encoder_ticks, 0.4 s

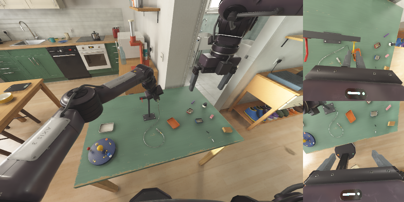R joints -20 146 42 101 -84 51 135, 448 -248 517, 0 0 -100, 0 -100 0, 110. L joints 88 -3 -92 43 -62 -1 148, 669 -89 255, 30 -29 -91, 15 -93 35, 14. Torso joints 820. Camera 139 -8 755, 72 -5 -70, -7 -100 0
1817,3711,2520,3194,1093,2632,3584,110,3048,2011,1005,2536,1337,2034,3730,14,820

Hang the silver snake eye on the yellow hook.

1817,3711,2520,3194,1093,2632,3584,110,3048,1969,990,2439,1345,2070,3688,0,820
